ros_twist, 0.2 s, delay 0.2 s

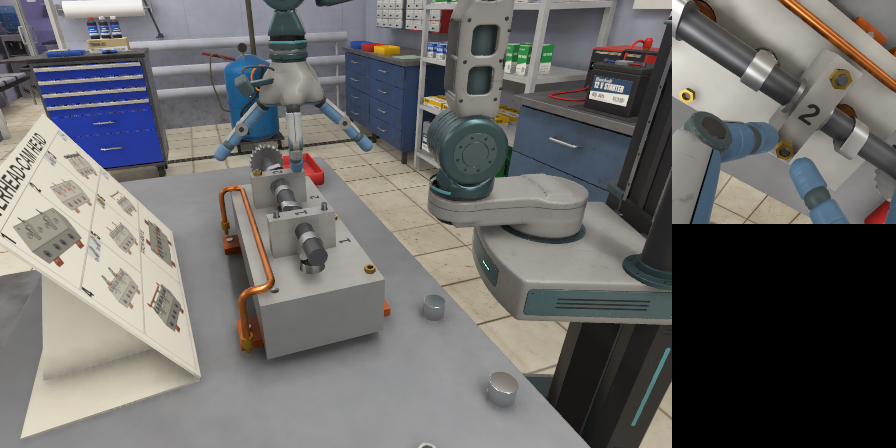R 514 56 179, 1 0 -100, 21 -98 0, 20, tips 0 -19 158, 124 0 138, 0 20 158, -124 0 138. Base. Camera 386 738 413, 8 -88 -47, -100 -8 -3

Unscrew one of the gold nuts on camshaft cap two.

twist: {linear: {x: 0.001, y: -0.001, z: -0.006}, angular: {x: 0.01, y: 0.00, z: -2.15}}
gripper: {position: 0.008}
thumb: {thumb_x: 0.000, thumb_y: 0.015, thumb_z: 0.000}
index: {index_x: 0.000, index_y: 0.000, index_z: 0.000}
middle: {middle_x: 0.000, middle_y: -0.014, middle_z: 0.000}
ring: {ring_x: 0.000, ring_y: 0.000, ring_z: 0.000}
cmd_vel: {linear: {x: 0.000, y: 0.000}, angular: {z: 0.00}}
